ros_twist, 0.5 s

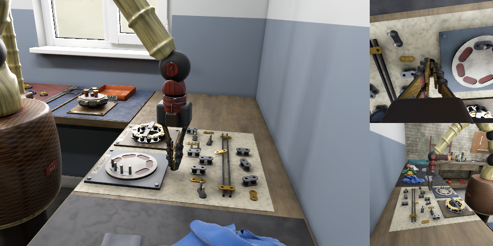R 624 -23 854, 2 0 -100, -100 3 -2, 6. Base. Camera 749 -735 1261, -13 92 -37, 99 15 4

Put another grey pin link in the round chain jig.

twist: {linear: {x: -0.214, y: 0.022, z: 0.044}, angular: {x: 0.08, y: 0.00, z: -0.20}}
gripper: {position: 0.000}
cmd_vel: {linear: {x: 0.000, y: 0.000}, angular: {z: 0.000}}
